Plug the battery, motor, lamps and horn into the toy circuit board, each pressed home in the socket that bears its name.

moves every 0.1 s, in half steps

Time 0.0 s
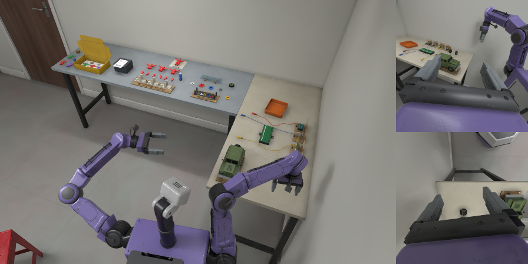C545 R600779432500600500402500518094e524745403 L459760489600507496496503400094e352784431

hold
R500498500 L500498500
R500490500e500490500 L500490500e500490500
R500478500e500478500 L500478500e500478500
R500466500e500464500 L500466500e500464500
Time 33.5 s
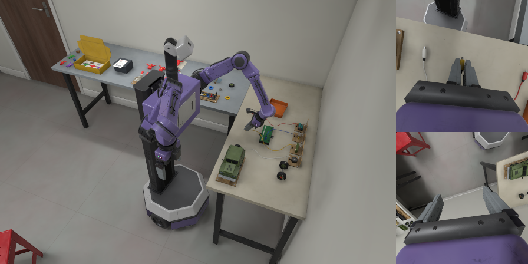C545 R473719419500600500550500587094e470685501 L578820576453587517535500594012e559708603

L565476527483500455500e467454550
L567480527483500455500e467460548
L567486527483500455500e469466545
L567490527483502453500e470470539
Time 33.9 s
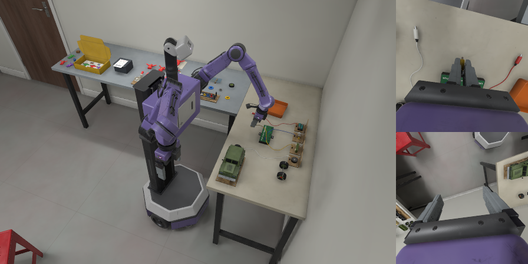C545 R473719419500600500550500587094e470685501 L590815581480598507535501594012e554701611

L565492527483500453500
L565496527483500453500
L565500527483500455500
L567506525483500455500
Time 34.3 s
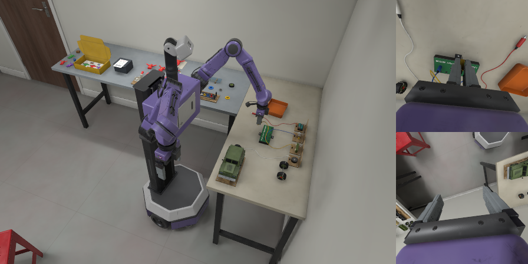C545 R473719419500600500550500587094e470685501 L601815586505600497536501593012e550697616

L567512523483500455500
L567516521483500453500
L562522520483500453500
L556528516483500453500
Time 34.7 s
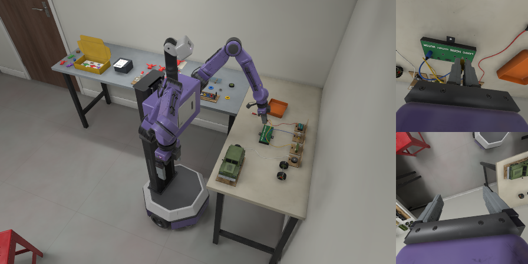C545 R473719419500600500550500587094e470685501 L610817589527596489536501593012e550697617

L545532511483500455500
L531530505486502457500
L518524502486502463500
L508514501491500475500
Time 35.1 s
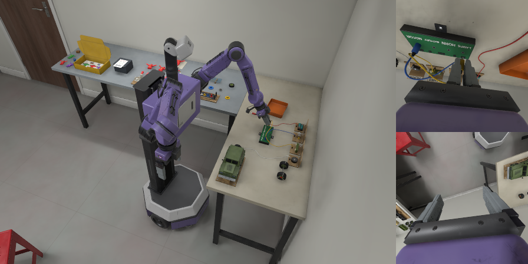C545 R473719419500600500550500587094e470685501 L618822591551584480537500593012e554700608

hold
hold
L500500500500500498500
hold
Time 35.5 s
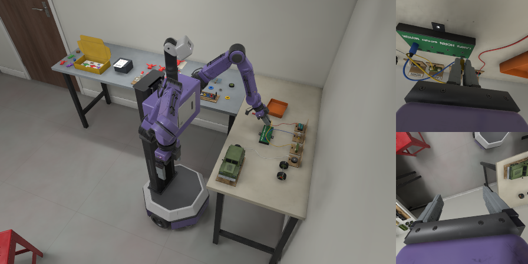C545 R473719419500600500550500587094e470685501 L618823591556580478536500593012e554702605

hold
hold
L498508498
L498514498
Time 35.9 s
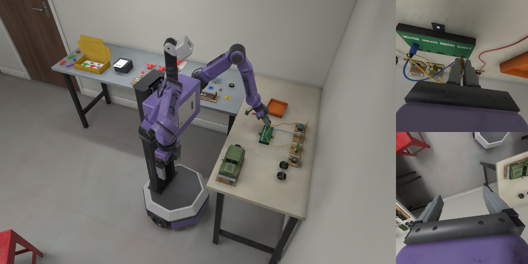C545 R473719419500600500550500587094e470685501 L618823591556580478537500593012e554702605

L498518498
L500518498500498500500
L500518498
L500518498
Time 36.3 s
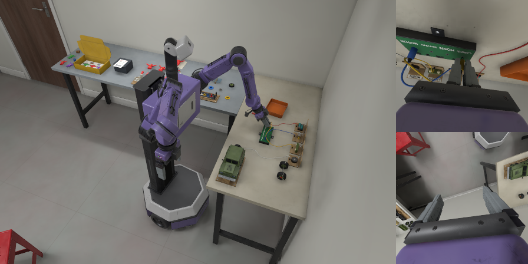C545 R473719419500600500550500587094e470685501 L618826591556580479536500593012e556704603

L500518500
L500520500
L500524500
L500528500
